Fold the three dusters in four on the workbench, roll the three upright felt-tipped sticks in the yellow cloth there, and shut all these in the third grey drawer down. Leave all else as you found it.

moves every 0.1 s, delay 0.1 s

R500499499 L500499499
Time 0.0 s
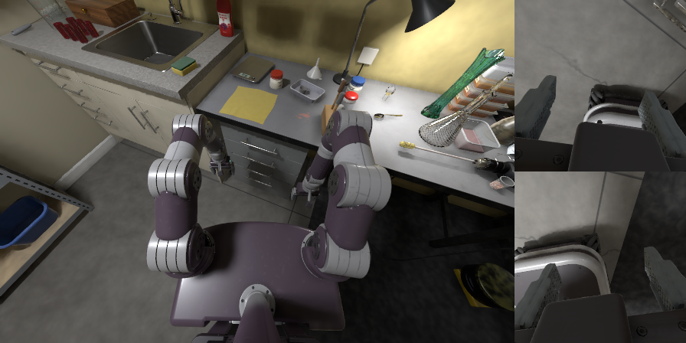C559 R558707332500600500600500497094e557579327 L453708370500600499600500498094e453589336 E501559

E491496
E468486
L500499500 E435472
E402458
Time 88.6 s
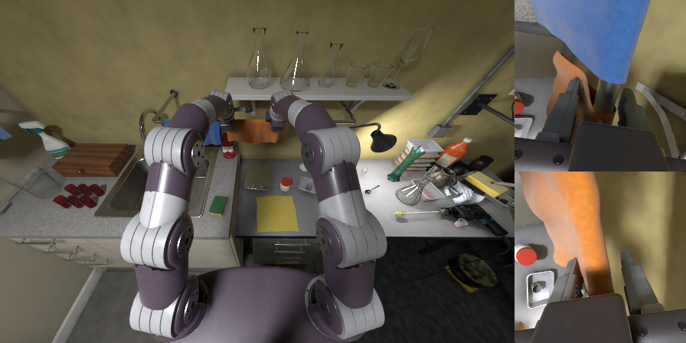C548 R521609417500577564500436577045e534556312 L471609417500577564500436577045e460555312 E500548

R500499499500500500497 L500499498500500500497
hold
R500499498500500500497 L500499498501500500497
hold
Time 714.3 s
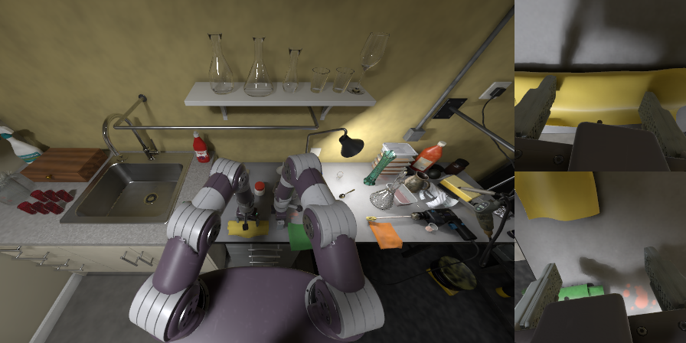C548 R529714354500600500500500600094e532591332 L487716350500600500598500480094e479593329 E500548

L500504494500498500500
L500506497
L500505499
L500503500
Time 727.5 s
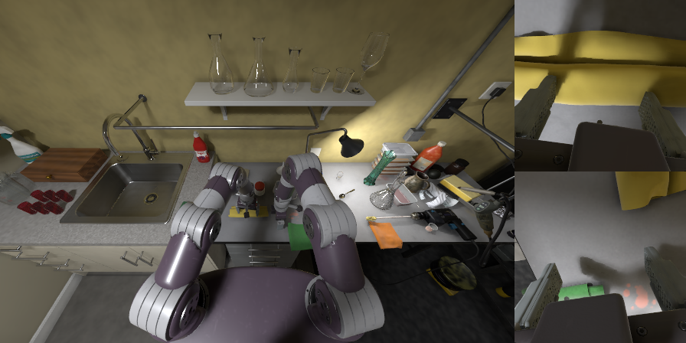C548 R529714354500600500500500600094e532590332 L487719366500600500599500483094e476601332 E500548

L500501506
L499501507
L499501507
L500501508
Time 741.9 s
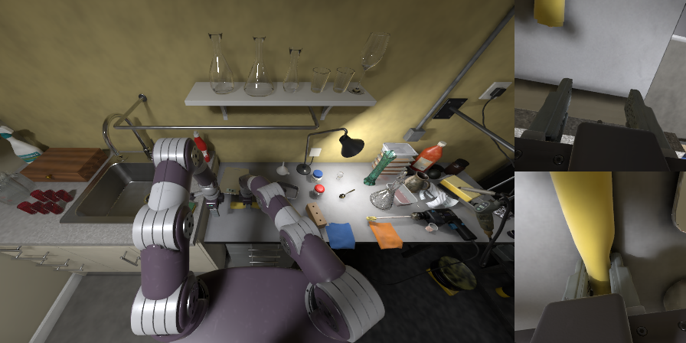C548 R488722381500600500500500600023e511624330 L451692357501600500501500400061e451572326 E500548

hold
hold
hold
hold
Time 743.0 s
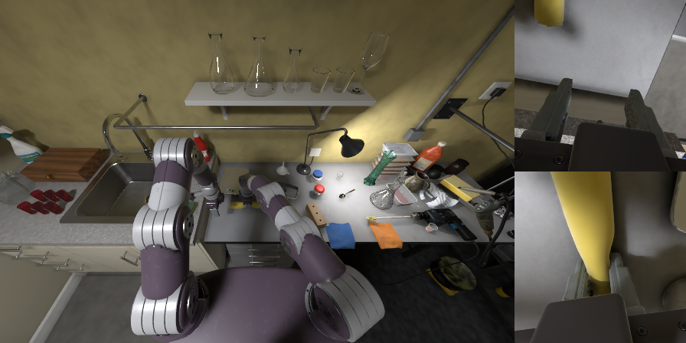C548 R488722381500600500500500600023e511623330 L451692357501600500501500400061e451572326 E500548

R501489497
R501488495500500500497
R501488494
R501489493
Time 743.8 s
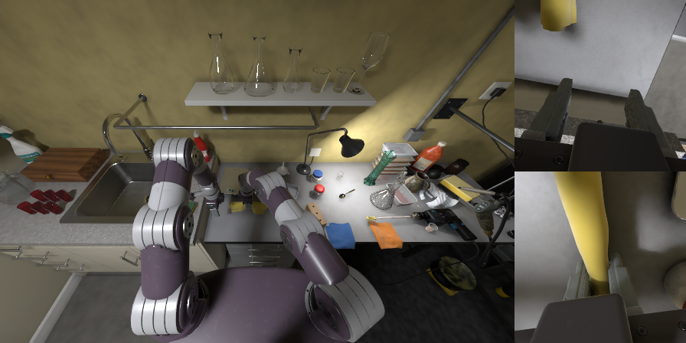C548 R488714377500600501500499600021e510609330 L451692357501600500501500400061e451572326 E500548

R501493490
R501493489
R501494489
R501496490
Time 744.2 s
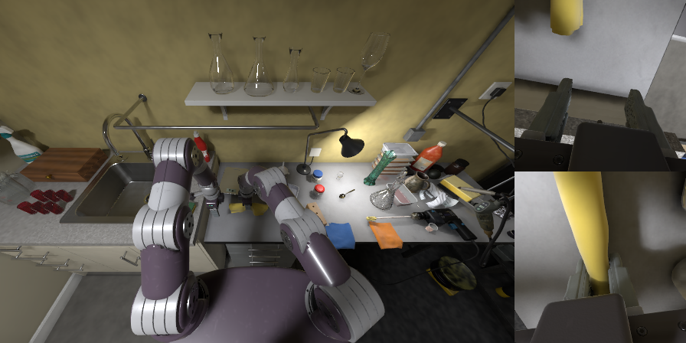C548 R488711373500600501500499600021e509603329 L451692357501600500501500400061e451572326 E500548

R501497492
R501497494
hold
hold
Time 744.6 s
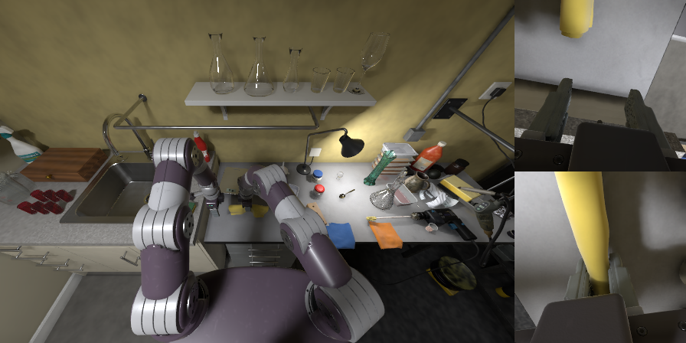C548 R488710370500600500500500600021e509600328 L451692357501600500501500400061e451572326 E500548

hold
hold
hold
hold
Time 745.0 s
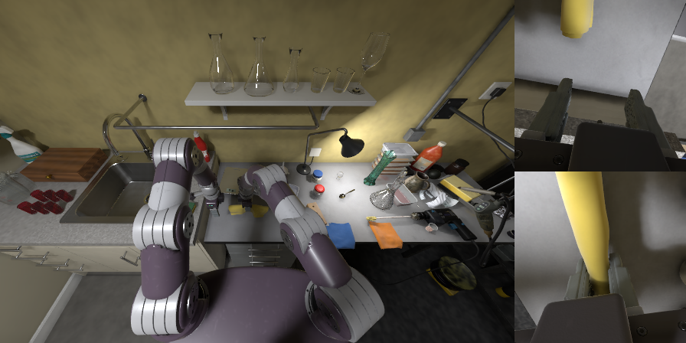C548 R488710369500600500500500600021e509600328 L451692357501600500501500400061e451572326 E500548

hold
hold
hold
hold
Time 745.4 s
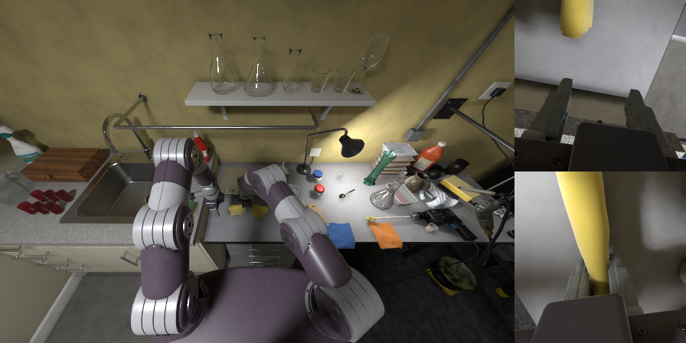C548 R488710369500600500500500600021e509600328 L451692357501600500501500400061e451572326 E500548

hold
hold
hold
hold
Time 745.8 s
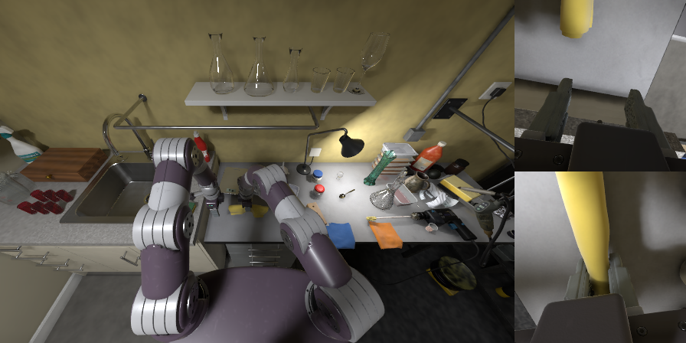C548 R488710369500600500500500600021e509600328 L451692357501600500501500400061e451572326 E500548

hold
hold
hold
hold
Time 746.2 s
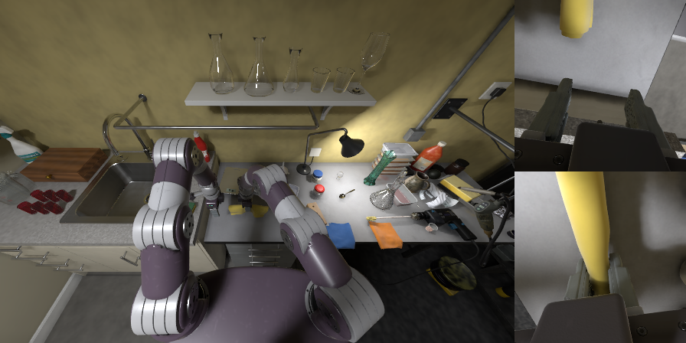C548 R488710369500600500500500600021e509600328 L451692357501600500501500400061e451572326 E500548

hold
hold
hold
hold
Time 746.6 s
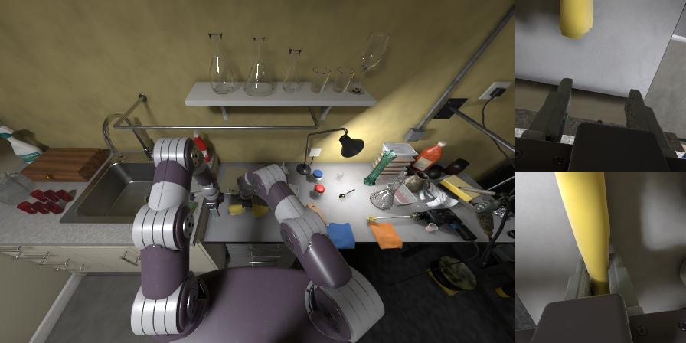C548 R488710369500600500500500600021e509600328 L451692357501600500501500400061e451572326 E500548

hold
hold
hold
hold
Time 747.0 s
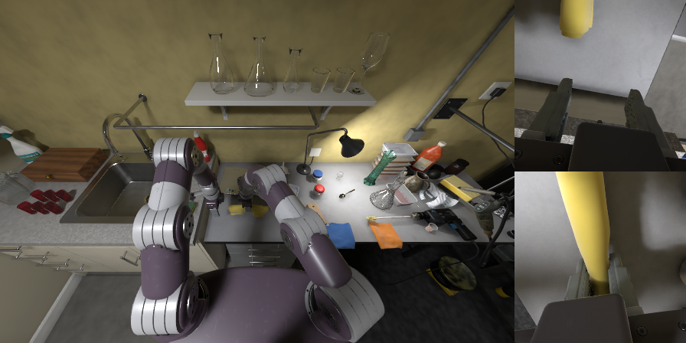C548 R488710369500600500500500600021e509600328 L451692357501600500501500400061e451572326 E500548

hold
hold
hold
hold
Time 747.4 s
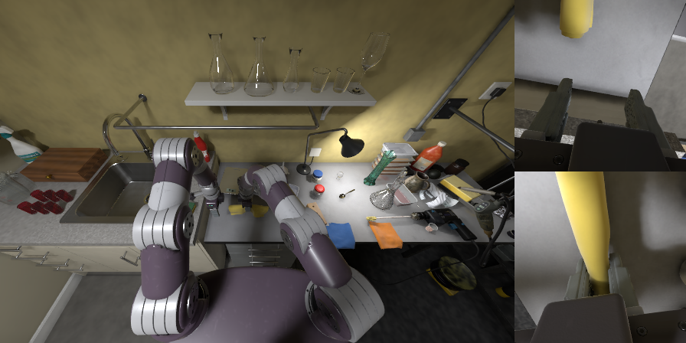C548 R488710369500600500500500600021e509600328 L451692357501600500501500400061e451572326 E500548

hold
hold
hold
hold
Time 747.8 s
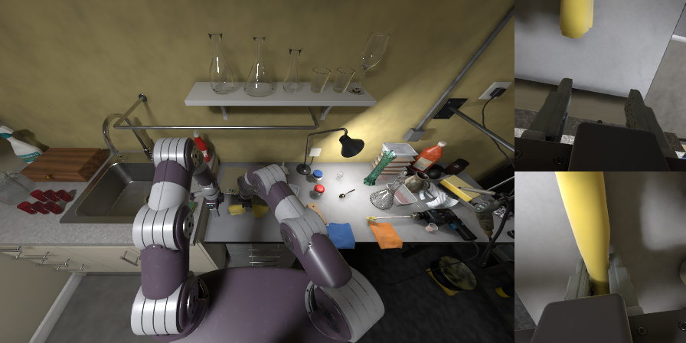C548 R488710369500600500500500600021e509600328 L451692357501600500501500400061e451572326 E500548

hold
hold
hold
hold
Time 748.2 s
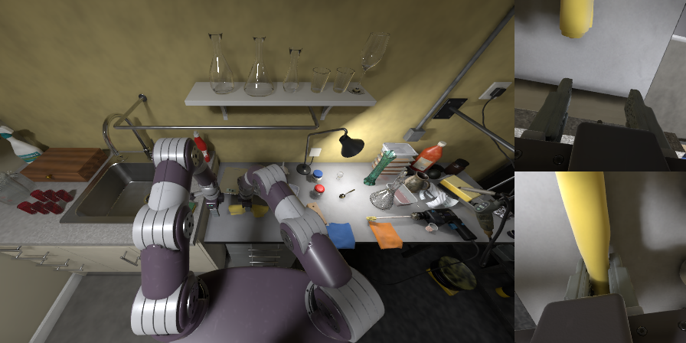C548 R488710369500600500500500600021e509600328 L451692357501600500501500400061e451572326 E500548

hold
hold
hold
hold
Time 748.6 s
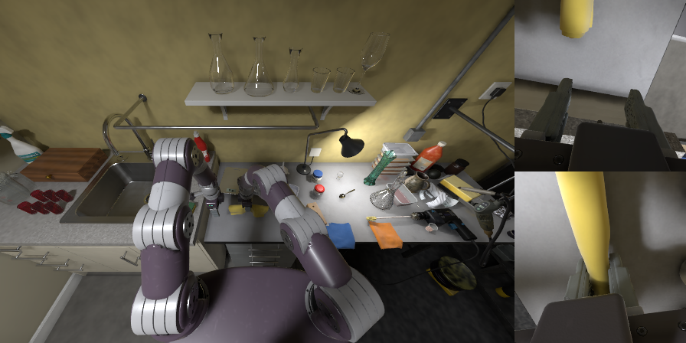C548 R488710369500600500500500600021e509600328 L451692357501600500501500400061e451572326 E500548

hold
hold
hold
hold
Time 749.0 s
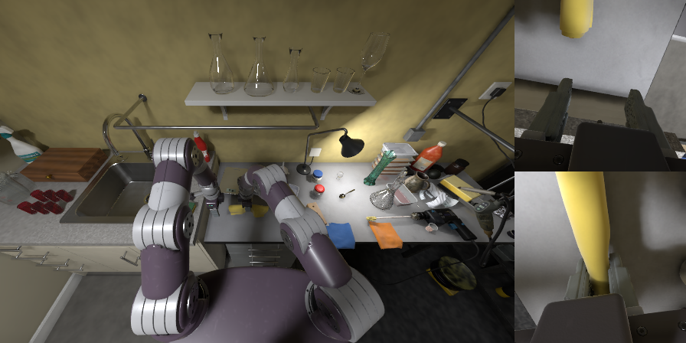C548 R488710369500600500500500600021e509600328 L451692357501600500501500400061e451572326 E500548

hold
hold
hold
hold
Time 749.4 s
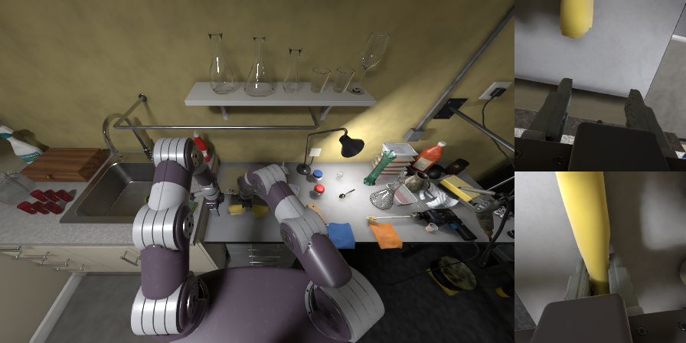C548 R488710369500600500500500600021e509600328 L451692357501600500501500400061e451572326 E500548

hold
hold
hold
hold
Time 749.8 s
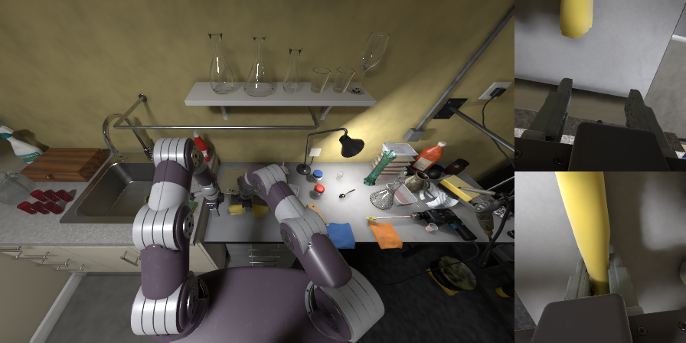C548 R488710369500600500500500600021e509600328 L451692357501600500501500400061e451572326 E500548

hold
hold
hold
hold
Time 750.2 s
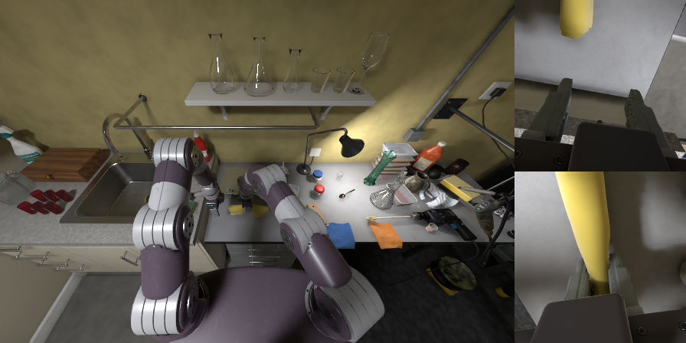C548 R488710369500600500500500600021e509600328 L451692357501600500501500400061e451572326 E500548

hold
hold
hold
hold
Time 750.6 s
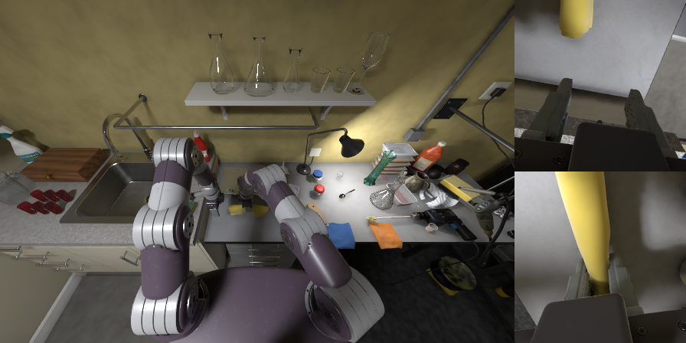C548 R488710369500600500500500600021e509600328 L451692357501600500501500400061e451572326 E500548

hold
hold
hold
hold
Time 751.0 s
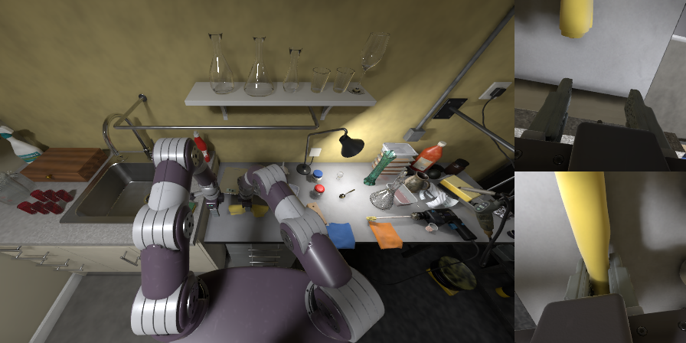C548 R488710369500600500500500600021e509600328 L451692357501600500501500400061e451572326 E500548

hold
hold
hold
hold
